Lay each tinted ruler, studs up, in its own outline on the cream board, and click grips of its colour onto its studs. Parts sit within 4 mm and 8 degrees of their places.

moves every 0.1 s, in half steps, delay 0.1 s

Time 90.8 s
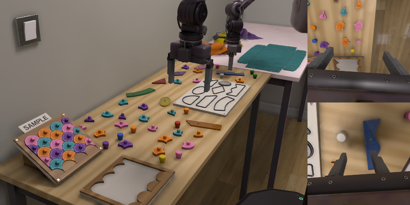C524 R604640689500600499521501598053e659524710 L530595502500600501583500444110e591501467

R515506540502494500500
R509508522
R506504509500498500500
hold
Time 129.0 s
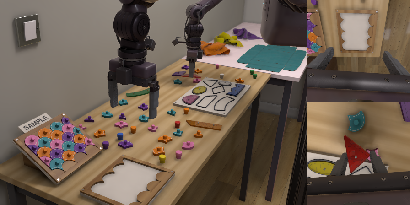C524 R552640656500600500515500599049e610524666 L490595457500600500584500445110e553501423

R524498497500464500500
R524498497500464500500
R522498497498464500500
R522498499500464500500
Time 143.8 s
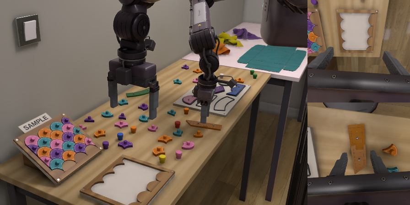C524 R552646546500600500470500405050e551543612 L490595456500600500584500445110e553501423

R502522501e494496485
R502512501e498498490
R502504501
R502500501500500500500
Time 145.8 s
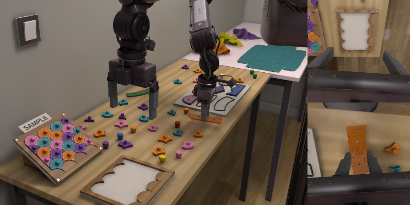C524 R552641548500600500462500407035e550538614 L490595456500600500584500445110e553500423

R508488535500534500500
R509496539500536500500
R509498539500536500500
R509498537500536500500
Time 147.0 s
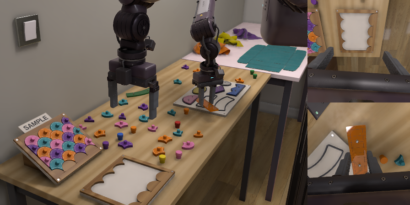C524 R556639573500600500406500467035e564538639 L490595456500600500584500445110e553500423

R509498537500536500500
R509500537500536500500
R509500539500536500500
R509500539500536500500
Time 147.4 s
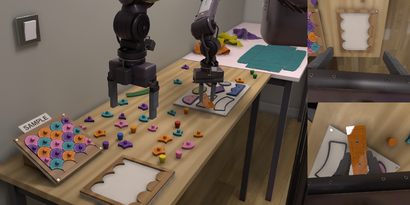C524 R558639582500600500400500498035e571538646 L490595456500600500584500445110e553500423

R507498537500536500500
R507498537500536500500
R509500537500536502500
R509500539500536502500
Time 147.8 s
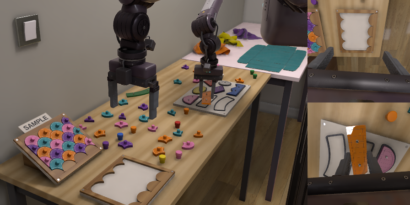C524 R559639590500600500403500526035e579537653 L490595456500600500584500445110e553500423

R509502537500536500500
R507504531500530500500
R506506525500524500500
R504510518500516500500
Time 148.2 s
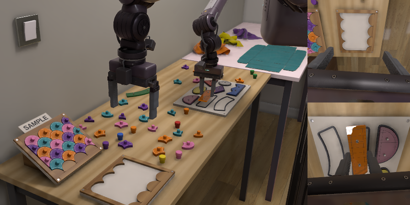C524 R560641596500600500411500546035e586536657 L490595457500600500584500445110e553500423

R504510509500510500500
R503506505
hold
hold
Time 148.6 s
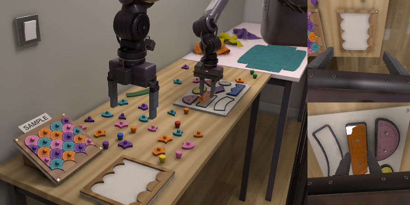C524 R560642597500600500413500549035e587537657 L490595456500600500584500445110e553500423

hold
R502512501
R504524501
R504522499
R500516500500500500512
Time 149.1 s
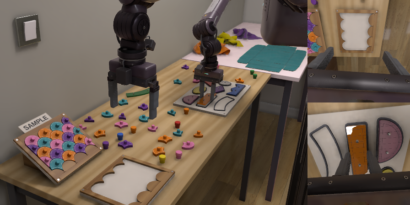C524 R560646597500600500413500548035e586539657 L490595456500600500584500445110e553500423

R502508501
hold
hold
hold
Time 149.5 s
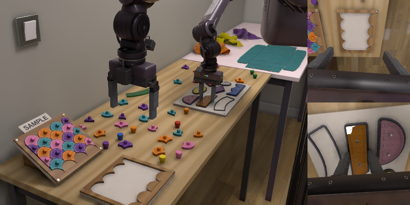C524 R561647597500600500412500548047e586539656 L490595456500600500584500445110e553500423

hold
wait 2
R500484502
R497468503499502502504
R472464511500506500500
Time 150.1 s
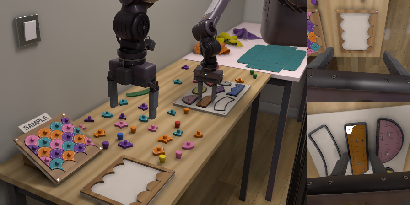C524 R560643598500600500413500549047e587537657 L490595456500600500584500445110e553500423

R440472524500512500500e481478496
R417482532500516500500
R410492535500518500500
R408498536500518500500
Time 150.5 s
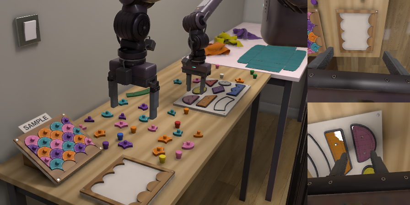C524 R540639605500600500420500560051e583534656 L490595456500600500584500445110e553501423

R406498536500518500500
R406498536500518500500
R408498536500518502500
R408498536500518502500
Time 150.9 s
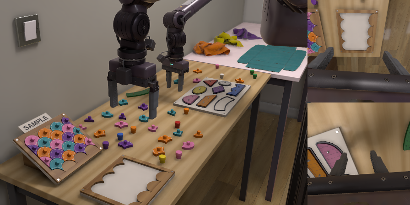C524 R519639613500600500429500570051e575535650 L490595456500600500584500445110e553501423

R408498536500518500500
R407500534500518500500
R411502533500518502500
R427502531500516502500
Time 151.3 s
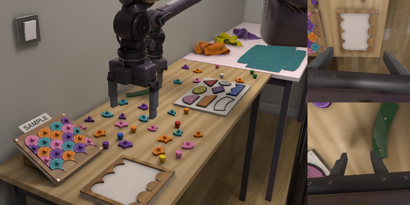C524 R499640620500600499439501579051e564536640 L490595456500600500584500445110e553501423

R442504526500512502500
R463506517502508501500
R480506511
R491504506500502502500
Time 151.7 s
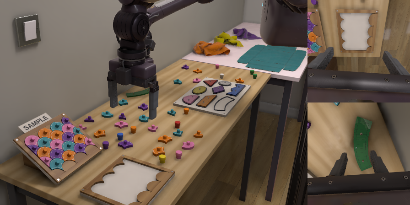C524 R491641623500600500443500582051e557538630 L490595456500600500584500445110e553501423

hold
hold
hold
hold
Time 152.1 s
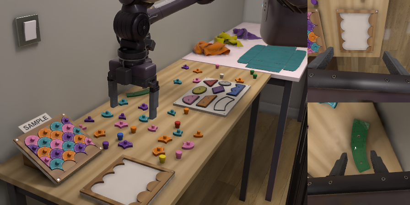C524 R490642623500600500444500583051e557539630 L490595456500600500584500445110e553501423

R504498501
R507498503
hold
hold
hold
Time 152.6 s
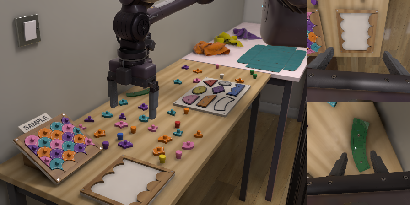C524 R491642623500600500444500583051e558539631 L490595456500600500584500445110e553501423

R504512499
R504526499
R504532501
R504528501
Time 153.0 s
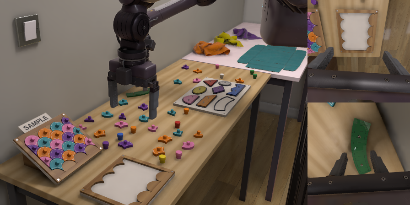C524 R491646623500600500444500583051e557541628 L490595456500600500584500445110e553501423

R504522501
R504514501
hold
hold
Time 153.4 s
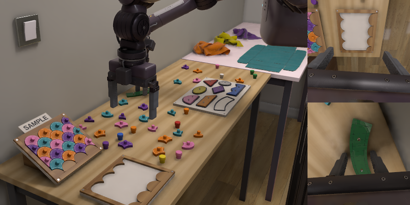C524 R491650623500600500444500583051e556544625 L490595456500600500584500445110e553501423

R504498501500500500460
R504498501500500500460
R504498501500500500460
hold
R504498501500500500464
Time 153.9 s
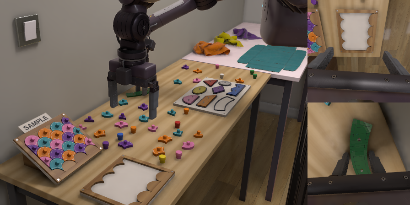C524 R491650623500600500444500583036e556544625 L490595456500600500584500445110e553501423

hold
R506498501
hold
hold
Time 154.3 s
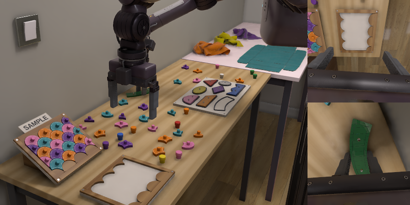C524 R491650623500600500444500583035e556544625 L490595456500600500584500445110e553501423

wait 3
R504482501
R506464501500502500500
R516452496500510500500
R527454494500518500500
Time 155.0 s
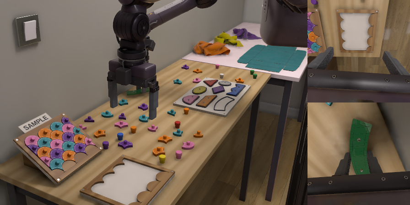C524 R491645623500600500445500584035e558540631 L490595456500600500584500445110e553501423

R535466490498528500500
R540484487498534500500
R542496486500534500500
R542498488500534498500
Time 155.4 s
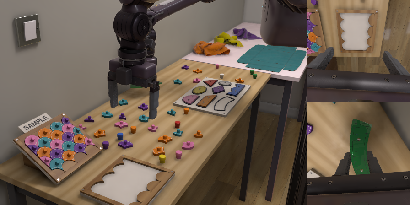C524 R498639620499600500465500594035e564538640 L491595456500600500584500445110e553501423

R542498486500536500500
R542498486500536500500
R544500486500536500500
R542500486500536500500e518502514
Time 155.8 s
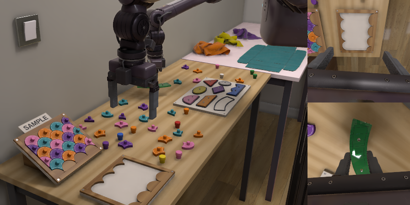C524 R507639617500600500491500600035e570540645 L490595456500600500584500445110e553501423

R542500486500536500500
R542498488500536500500
R542498486498534499500
R542498486498534499500
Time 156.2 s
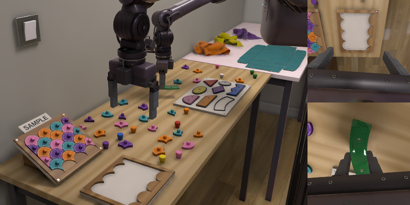C524 R516639614500600500519500598035e576541649 L490595456500600500584500445110e553501423

R542500486500536500500
R542500486500536500500
R540498487500534500500
R542498486500534500500
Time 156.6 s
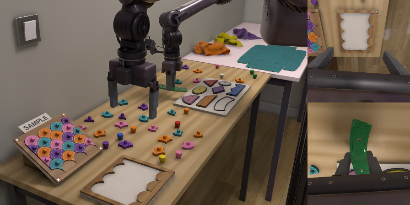C524 R525639611500600500545500589035e581542652 L490595456500600500584500445110e553500423

R542500486500536500500
R542500486500536500500
R542500486500536500500
R542498486500536500500
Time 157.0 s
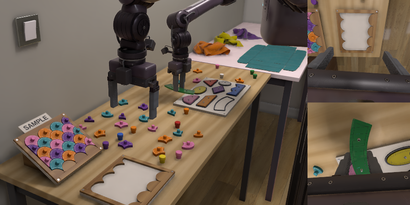C524 R534639608500600500567500574035e586544654 L490595456500600500584500445110e553500423

R540498487500536500500
R540500487500534500500
R542500486500534500500
R542498486500536500500
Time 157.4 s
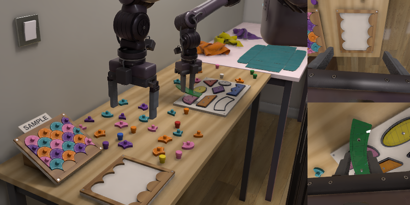C524 R544639604500600500587500550035e590545656 L490595456500600500584500445110e553500423

R542498486500536500500
R542500486498536499500
R540500487500536498500
R540500487500536500500
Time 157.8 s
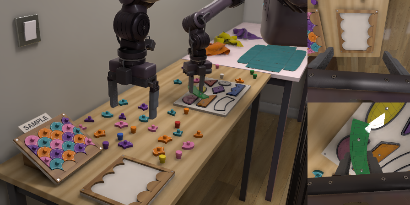C524 R552639601500600500597500524035e594546657 L490595456500600500584500445110e553500423

R542500486500534500500e509500504
R542498486500534500500
R540498487500536500500
R542500486500536500500
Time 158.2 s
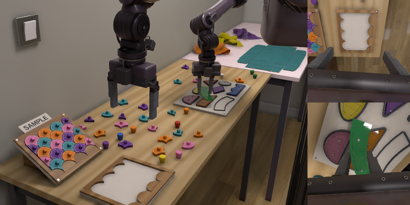C524 R561639598500600500600500497035e597547658 L490595456500600500584500445110e553501423

R542500486500536500500
R542500486500534500500
R540500487500534500500
R540502487500534500500
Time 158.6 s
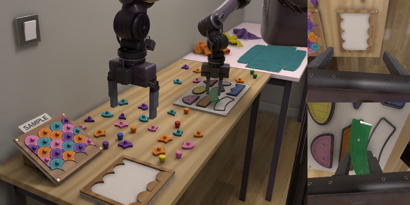C524 R569639595500600500596500473035e600548659 L490595456500600500584500445110e553501423

R534504488500530500500
R529506491500522500500
R519510495500516500500
R512510497500510500500
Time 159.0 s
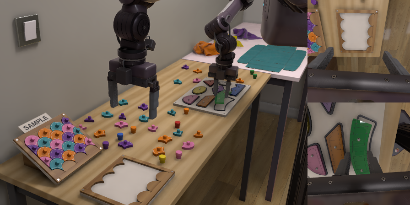C524 R576641592500600500589500454035e602550658 L490595456500600500584500445110e553501424

R506506499
hold
hold
hold
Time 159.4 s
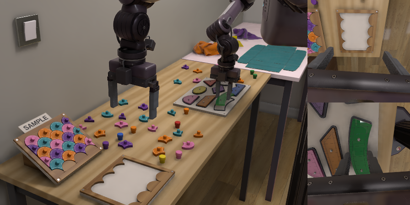C524 R576642592500600500587500451035e602550658 L490595456500600500584500445110e553501424

hold
hold
R500500500
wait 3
R502512501
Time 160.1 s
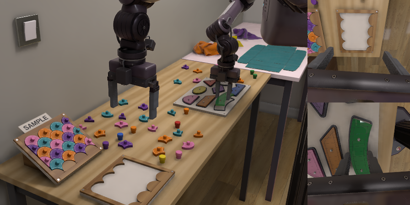C524 R576642592500600500587500451035e602551658 L490595456500600500584500445110e553501424

R502524501
R502522501
R502516501498500500511
hold
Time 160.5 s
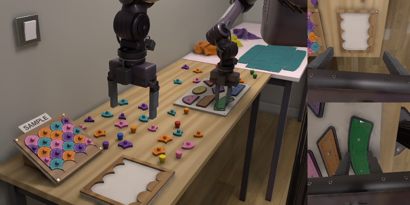C524 R576647592500600500587500451035e603552658 L490595456500600500584500445110e553501424

hold
R502500500
hold
hold
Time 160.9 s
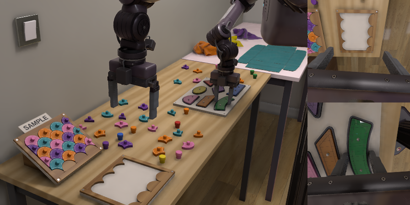C524 R576647592500600500587500451046e603552658 L490595456500600500584500445110e553501424

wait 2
R500484502
R498468499500500502489
R483456481500502500500
R467454463500506500500e429502476
